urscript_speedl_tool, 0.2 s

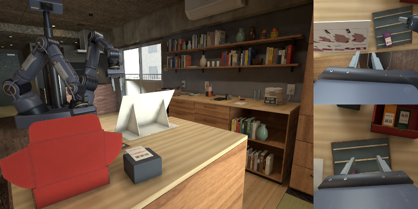R -341 287 823, 31 90 -30, -69 -1 -73, 66. L -251 109 1099, 11 98 -18, -85 0 -53, 35. Base. Camera 1206, 0 19 98, 100 2 0

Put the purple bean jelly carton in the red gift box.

speedl(in_tool([-0.209, -0.159, -0.099, 0.14, -0.06, -0.27]), a=5) # right
rq_move(103) # right
speedl(in_tool([0.000, 0.000, 0.000, 0.00, 0.00, 0.00]), a=5) # left
rq_move(174) # left
set_base([0.000, 0.000, 0.00])
